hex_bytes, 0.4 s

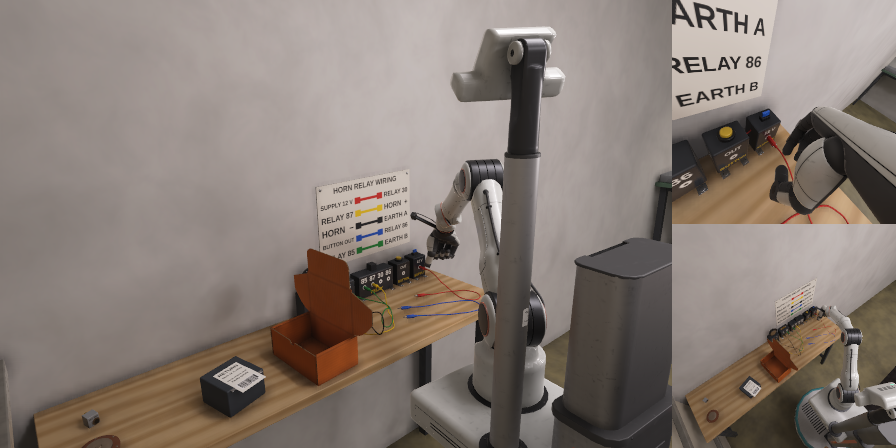R 325 676 1667, -27 96 8, 40 4 91, 9, tips 24 45 155, 25 89 157, 9 62 105, -14 57 94, -31 56 84. Base. Camera 761, -1 28 96, 100 5 0

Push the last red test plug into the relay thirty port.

7C06A983A8987C65B1EE9800800800800800800800800800800800800800800800800800800
